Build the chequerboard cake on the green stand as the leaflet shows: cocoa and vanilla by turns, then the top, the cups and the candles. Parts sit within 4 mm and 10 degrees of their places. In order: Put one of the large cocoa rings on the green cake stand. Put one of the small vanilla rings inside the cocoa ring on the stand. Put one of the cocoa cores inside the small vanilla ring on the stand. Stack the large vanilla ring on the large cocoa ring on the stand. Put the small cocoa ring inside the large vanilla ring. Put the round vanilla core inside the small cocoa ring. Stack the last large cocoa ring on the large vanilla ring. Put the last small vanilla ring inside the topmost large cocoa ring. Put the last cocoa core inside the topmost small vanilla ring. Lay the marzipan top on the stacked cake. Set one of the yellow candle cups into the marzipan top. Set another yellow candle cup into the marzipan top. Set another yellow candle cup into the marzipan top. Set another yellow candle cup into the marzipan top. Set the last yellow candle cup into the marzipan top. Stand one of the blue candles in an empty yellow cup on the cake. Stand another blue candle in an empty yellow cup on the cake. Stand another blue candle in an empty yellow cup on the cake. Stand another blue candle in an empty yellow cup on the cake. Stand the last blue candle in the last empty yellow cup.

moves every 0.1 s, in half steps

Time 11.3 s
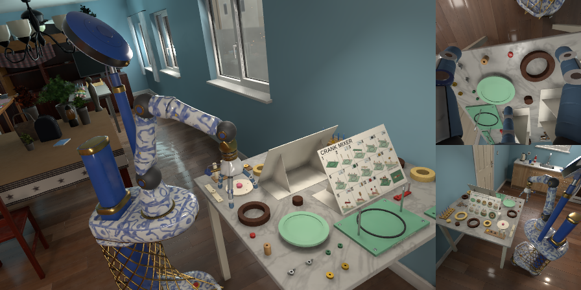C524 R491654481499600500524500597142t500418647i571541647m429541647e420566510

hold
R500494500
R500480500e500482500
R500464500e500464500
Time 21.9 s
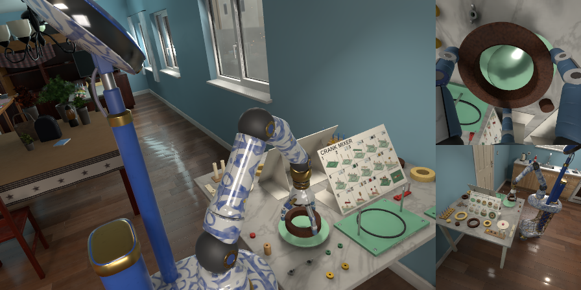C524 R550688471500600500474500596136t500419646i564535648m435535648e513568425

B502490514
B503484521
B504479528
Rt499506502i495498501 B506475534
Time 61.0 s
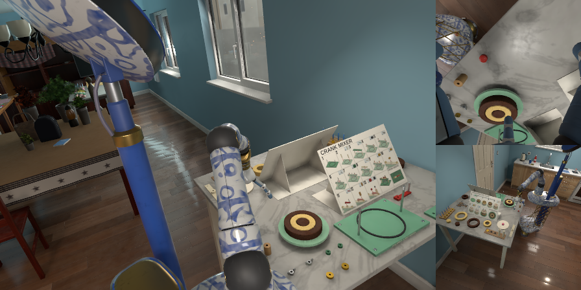C524 R501680506499600500572501570142t500402636i585549636m415549636e489580434

B495532456
B495530460
B495528462
B496526465
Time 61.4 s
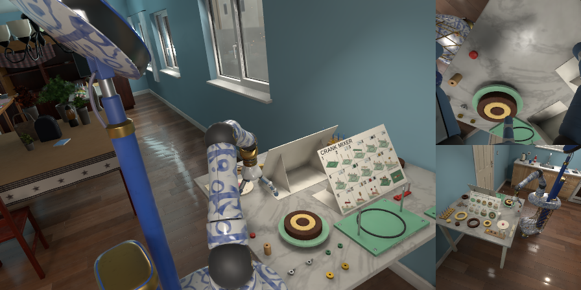C524 R509680511499600500580500560142t500402636i585549636m415549636e488580441

B496523468
B496521472
B497518476
B497516479
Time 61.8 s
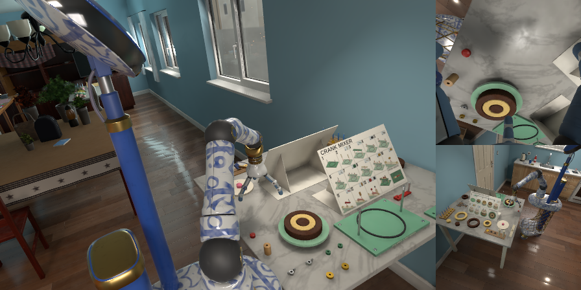C524 R514680514499600500584500554142t500402636i585549636m415549636e488580446

B497513482
B498510486
B499507490
B499505493
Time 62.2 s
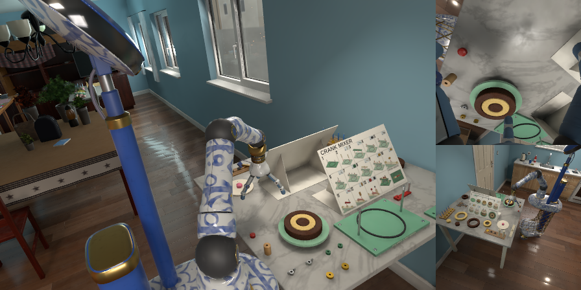C524 R517680515499600500586500550142t500402636i585549636m415549636e488580449

hold
hold
hold
hold
hold
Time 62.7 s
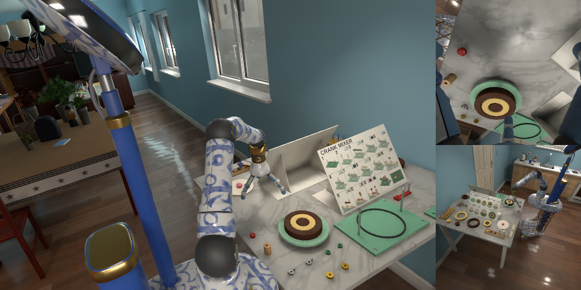C524 R517680515499600500586500550142t500402636i585549636m415549636e488580449

hold
B500502500
B500505500
B500507500
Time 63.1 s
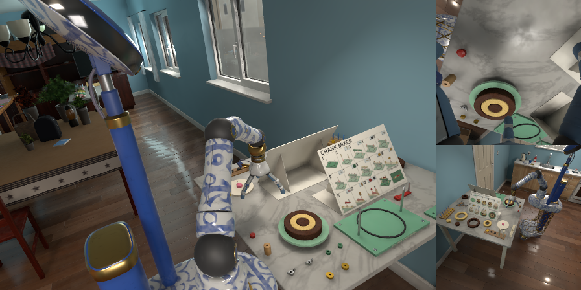C524 R516680516499600500586500550142t500402636i585549636m415549636e487580450

B500509500
B500512500
B500515500
B500517500
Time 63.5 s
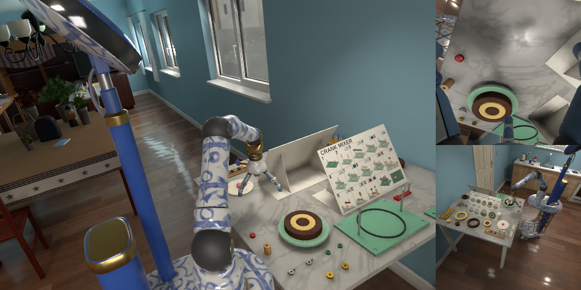C524 R514680521499600500586500550142t500402636i585549636m415549636e485580455

B500519499
B501522499
B501524500
B500527500
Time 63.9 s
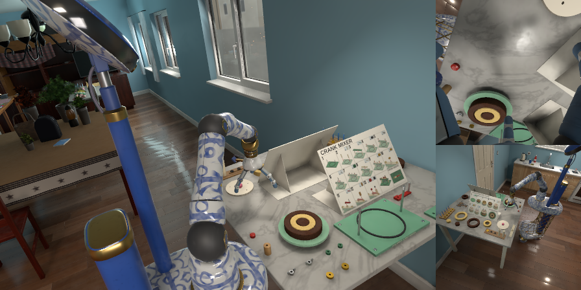C524 R510680530499600500587500550142t500402636i585549636m415549636e481580463

B500529500
B500531500
B500532500
B500534499
